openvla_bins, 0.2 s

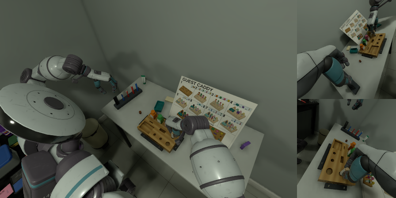R 145 200 794, 12 66 74, -56 -57 60, 3, tips 21 41 153, 24 74 155, 9 55 79. L -260 -56 877, 14 66 74, -96 28 -7, 38, tips 22 -29 153, 33 -87 155, 9 -87 155. Camera 1634, -13 -65 -74

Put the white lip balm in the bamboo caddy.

129 131 131 129 127 129 0 128 128 128 128 128 128 128 128 128 128 128 128 128 128 128 81 128 128 128 128 128 128 128 128 128
